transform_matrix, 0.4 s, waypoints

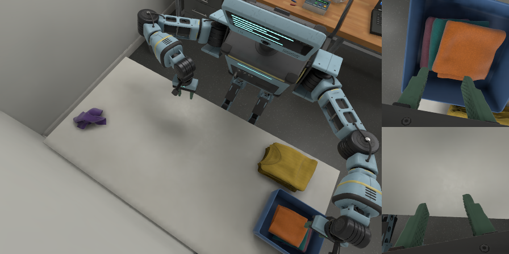R 369 -248 964, 0 1 -100, 26 -97 0, 50. L 627 504 973, 0 0 -100, -2 -100 0, 49. Base. Camera 868 85 1898, -35 -21 -91, -53 85 1
right matrix: 0.965 0.261 0.004 0.369 0.261 -0.965 0.006 -0.248 0.006 -0.004 -1.000 0.964; gripper: 0.050
left matrix: 1.000 -0.023 -0.004 0.627 -0.023 -1.000 0.000 0.504 -0.004 0.000 -1.000 0.973; gripper: 0.049
base: 0.000 0.000 0.000

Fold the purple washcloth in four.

right matrix: 0.965 0.261 0.005 0.368 0.261 -0.965 0.006 -0.248 0.006 -0.004 -1.000 0.964
left matrix: 1.000 -0.024 -0.005 0.590 -0.024 -1.000 -0.006 0.466 -0.005 0.006 -1.000 1.003; gripper: 0.072
